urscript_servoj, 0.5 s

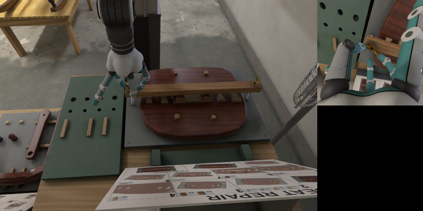R joints -1 40 116 0 23 -53, 517 6 969, 0 0 -100, 59 81 0, 38, tips 0 -26 146, 111 -36 131, 16 23 146, -16 23 146, -113 -37 129. Torso joints 867. Base. Camera 958 70 1435, -61 4 -79, 6 100 1
servoj([-0.0127, 0.7055, 2.0292, -0.0008, 0.4055, -0.9308])
rq_move(193)
set_thumb([0.000, -0.026, 0.146])
set_index([0.111, -0.036, 0.131])
set_middle([0.016, 0.023, 0.146])
set_ring([-0.016, 0.023, 0.146])
set_little([-0.113, -0.037, 0.129])
set_torso([0.867])
set_base([0.000, 0.000, 0.0000])

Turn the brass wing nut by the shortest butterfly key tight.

servoj([-0.1125, 0.7128, 2.0185, -0.0095, 0.4048, -1.1778])
rq_move(191)
set_thumb([0.000, -0.028, 0.147])
set_index([0.113, -0.037, 0.129])
set_middle([0.017, 0.023, 0.147])
set_ring([-0.017, 0.023, 0.146])
set_base([0.000, 0.000, 0.0001])
